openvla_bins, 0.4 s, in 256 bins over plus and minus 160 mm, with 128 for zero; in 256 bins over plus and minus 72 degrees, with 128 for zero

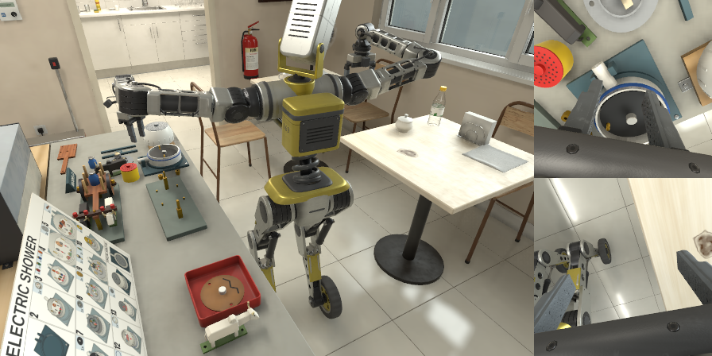R 400 -422 1491, 1 84 54, 94 -19 29, 110. L -503 -162 1318, 1 84 55, 29 -53 80, 44. Base. Camera 697, -1 -84 -54

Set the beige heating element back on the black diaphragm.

128 128 128 128 128 128 255 67 139 128 128 183 164 102 128 128 128
